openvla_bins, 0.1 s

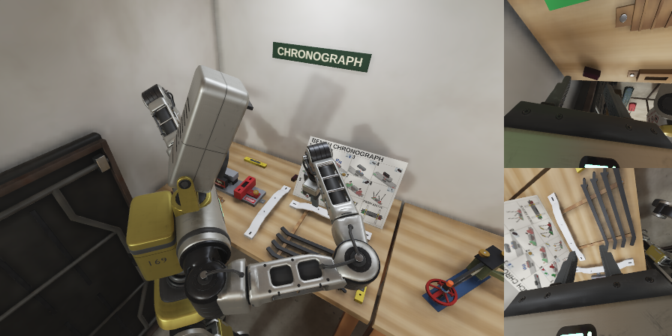R 224 99 840, 21 65 73, -64 65 -40, 42. L -356 60 1242, -48 81 35, 52 58 -62, 62. Base. Camera 886, -1 -79 -61

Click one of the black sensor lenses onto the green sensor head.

128 128 128 128 128 128 97 126 130 127 126 129 127 143 128 128 128
